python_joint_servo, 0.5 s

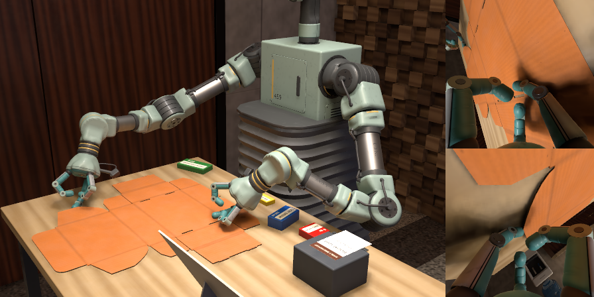R joints 61 15 -39 47 -144 75 131, 751 -151 13, 46 39 -80, 60 52 60, 10, tips 0 0 146, 17 9 108, -16 10 109. L joints 15 35 -23 128 76 -88 66, 455 127 10, 46 -55 -69, -86 -8 -51, 14, tips 0 -6 143, 16 -10 108, -17 -10 109. Torso joints 295. Base. Camera 1147 1179 657, -53 -78 -34, -83 56 -1
right.servo_j([1.073, 0.270, -0.677, 0.820, -2.508, 1.308, 2.283])
right.gripper.move(0.010)
right.move_thumb(0.000, 0.000, 0.146)
right.move_index(0.017, 0.009, 0.108)
right.move_middle(-0.016, 0.010, 0.109)
left.servo_j([0.269, 0.612, -0.395, 2.226, 1.320, -1.540, 1.146])
left.gripper.move(0.014)
left.move_thumb(0.000, -0.006, 0.143)
left.move_index(0.016, -0.010, 0.108)
left.move_middle(-0.017, -0.010, 0.109)
torso.move(0.295)
base.move(0.000, 0.000, 0.000)

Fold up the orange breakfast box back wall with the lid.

right.servo_j([1.021, 0.287, -0.626, 0.872, -2.346, 1.202, 1.964])
right.move_thumb(0.000, 0.001, 0.146)
right.move_middle(-0.016, 0.009, 0.109)
left.servo_j([0.267, 0.610, -0.397, 2.216, 1.315, -1.540, 1.140])
left.move_thumb(0.000, 0.007, 0.150)
left.move_index(0.016, -0.009, 0.108)
